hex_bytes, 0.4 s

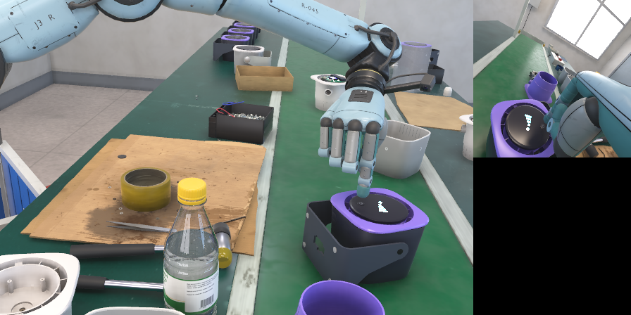R 206 320 648, -4 94 -34, -40 -32 -86, 0, tips 25 52 95, 21 55 147, 7 52 89, -12 48 79, -27 46 71. Camera 448, 2 40 92, 100 -5 0

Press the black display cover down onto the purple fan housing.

8057F0823800800800FFF800800800800800800800800800800800800800800800
